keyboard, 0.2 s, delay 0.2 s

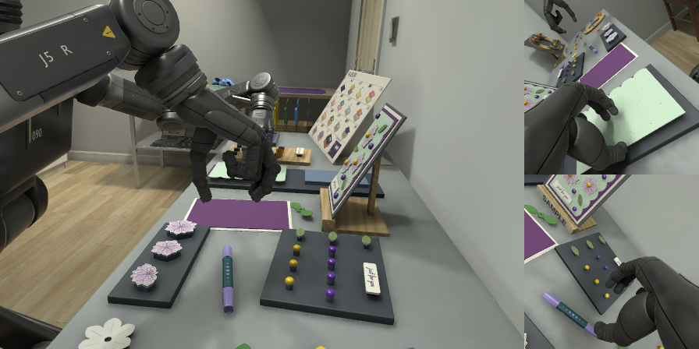R -36 182 464, -1 100 0, 97 1 23, 50, tips 15 14 124, 24 79 125, 6 79 125, -10 40 66, -22 39 60. L -21 285 948, -3 98 -20, 11 20 97, 40, tips 15 -21 124, 24 -77 126, 6 -76 126, -9 -40 66, -21 -39 59. Base. Camera 325, 1 32 95, 100 -3 0

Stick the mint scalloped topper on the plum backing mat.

L> r9 s12 i4 x7 thumb -1 5 1
